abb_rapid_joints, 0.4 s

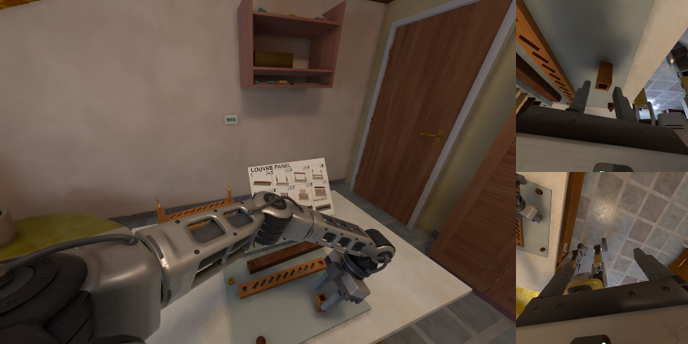R joints 123 58 -87 119 -59 107 -113, 320 -220 411, 0 0 -100, 0 -100 0, 110. L joints 76 3 -107 51 -87 98 4, 451 101 65, -36 35 -86, -71 -71 1, 41. Torso joints 477. Base. Head 39 25. Camera 112 58 583, 70 57 -42, 63 -78 0
T_ROB_R: MoveAbsJ [122.6,57.9,-87.1,119.4,-58.8,107.0,-113.2], vmax, fine, tool0;
T_ROB_R: g_MoveTo 110.0;
T_ROB_L: MoveAbsJ [76.3,3.0,-106.9,50.8,-87.1,97.8,4.2], vmax, fine, tool0;
T_ROB_L: g_MoveTo 41.1;
Set_torso [476.6];
Set_base [0.0,0.0,0.0];
Set_head [39.0,24.9];

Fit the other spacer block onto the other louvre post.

T_ROB_L: MoveAbsJ [74.8,1.9,-107.4,48.4,-87.9,96.6,3.1], vmax, fine, tool0;
